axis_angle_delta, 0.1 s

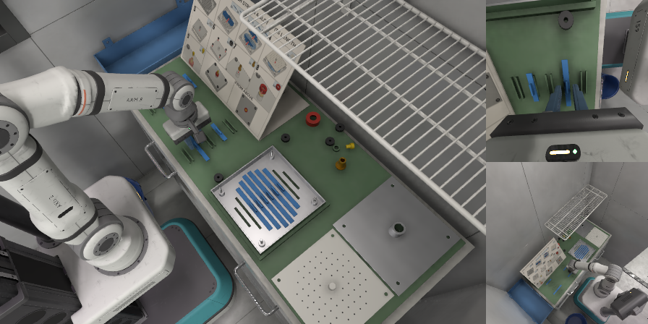R 389 74 51, 0 1 -100, -100 0 0, 22. Base. Camera 262 -434 868, 21 41 -89, 80 -60 -9

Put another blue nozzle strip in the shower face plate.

position: 0.0 0.0 -1.2; rotation: 0.24 -0.97 -0.01 0.1
